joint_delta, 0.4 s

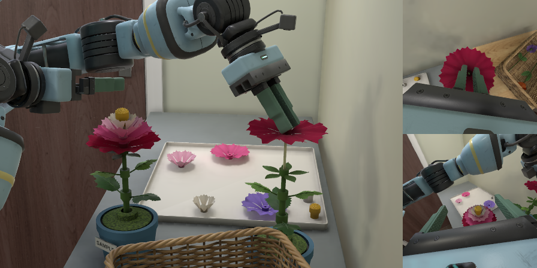R joints 94 35 -30 138 -109 65 21, 418 -35 352, 43 88 -21, 90 -42 10, 110. L joints 134 -9 -72 29 -104 73 11, 743 -44 302, 55 -29 -79, -47 -88 0, 15. Torso joints 364. Camera 741 -951 619, -14 93 -35, 99 15 0

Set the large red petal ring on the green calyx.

L488512494528495495516495
